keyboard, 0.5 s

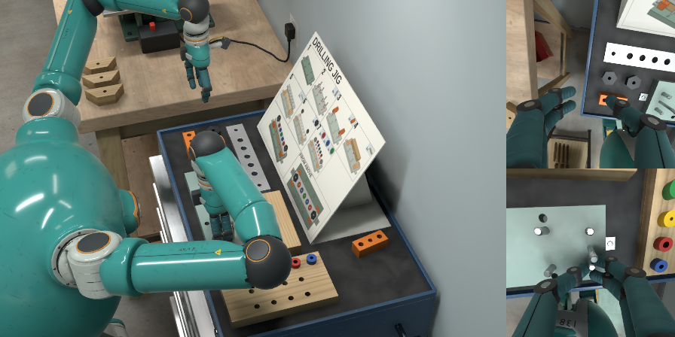R -94 1269 1140, 6 100 -8, 28 -9 -96, 0, tips 0 -9 145, 12 10 147, -12 5 145. L -149 1186 1547, 1 100 1, 37 0 -93, 43, tips 0 31 145, 12 -29 147, -12 -29 147. Base. Camera 1313, -1 69 73, 100 2 0

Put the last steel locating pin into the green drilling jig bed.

R> f2 thumb 0 -4 1 index 0 8 3
